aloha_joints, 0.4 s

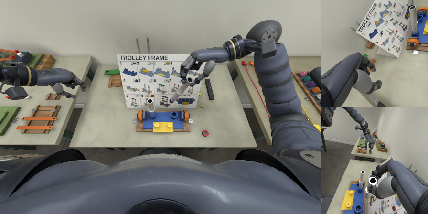R joints 39 43 -21 121 108 -82 -5, 376 -101 301, -33 40 -85, 34 90 29, 16, tips 15 30 124, 24 61 125, 7 61 125, -10 43 56, -22 42 51. L joints 11 120 -31 128 129 -25 -36, 380 349 223, -1 0 -100, -76 65 1, 17, tips 15 -25 124, 15 -69 126, 6 -44 74, -10 -40 66, -22 -39 59. Torso joints 640. Base. Head 0 63. Camera 113 0 611, 45 0 -89, 0 -100 0
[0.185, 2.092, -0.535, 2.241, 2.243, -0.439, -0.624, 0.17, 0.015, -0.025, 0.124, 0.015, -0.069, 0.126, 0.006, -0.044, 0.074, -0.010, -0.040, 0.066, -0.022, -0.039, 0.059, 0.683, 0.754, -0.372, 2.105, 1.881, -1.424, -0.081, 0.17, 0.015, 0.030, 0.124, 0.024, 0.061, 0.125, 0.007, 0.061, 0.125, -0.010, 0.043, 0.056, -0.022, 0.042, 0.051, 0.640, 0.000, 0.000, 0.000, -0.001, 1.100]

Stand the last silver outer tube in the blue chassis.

[0.184, 2.092, -0.536, 2.241, 2.243, -0.439, -0.624, 0.18, 0.015, -0.025, 0.124, 0.015, -0.069, 0.125, 0.006, -0.044, 0.074, -0.010, -0.040, 0.065, -0.021, -0.039, 0.059, 0.546, 0.784, -0.418, 2.132, 1.855, -1.448, -0.206, 0.02, 0.016, 0.045, 0.120, 0.023, 0.053, 0.123, 0.006, 0.055, 0.123, -0.010, 0.042, 0.056, -0.021, 0.041, 0.052, 0.640, 0.000, 0.000, 0.000, -0.002, 1.100]
